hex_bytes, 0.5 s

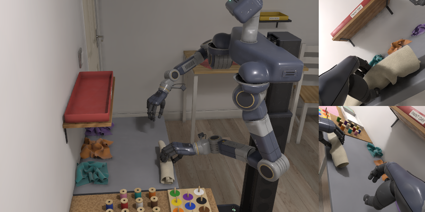R -13 820 1523, -11 98 -13, -63 -17 -76, 40, tips 14 19 124, 24 74 125, 6 74 125, -10 40 66, -22 39 60. L 37 907 1272, -66 75 -6, 75 66 7, 35, tips 15 -22 124, 21 -73 125, 4 -71 125, -12 -69 122, -27 -68 109. Base. Camera 942, 0 44 90, 100 0 0

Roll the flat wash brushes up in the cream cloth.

80080080080080080095980080080080080080080080080080080080080080080080383184350A8017FAC96800800800800800800800800800800800800800800800800800800
